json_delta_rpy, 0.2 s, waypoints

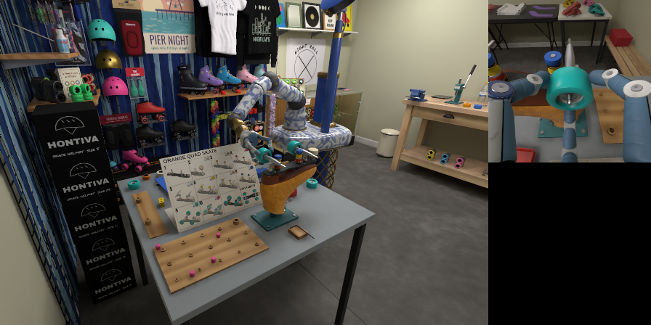R 551 508 1037, -13 93 -33, 88 -5 -48, 58, tips 0 -37 146, 33 18 146, -32 19 146. Base. Camera 1003 1355 1424, -36 -84 -40, -92 40 0

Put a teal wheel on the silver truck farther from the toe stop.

{"arm": {"position": {"x": 0.5, "y": -4.9, "z": -0.4}, "grip": 0.45, "thumb": {"thumb_x": 0.0, "thumb_y": -4.6, "thumb_z": 0.0}, "index": {"index_x": 3.5, "index_y": 1.9, "index_z": 0.0}, "middle": {"middle_x": -3.5, "middle_y": 2.0, "middle_z": 0.0}}, "base": {"forward": 0.1, "left": -0.1, "turn_left": 0.0}}
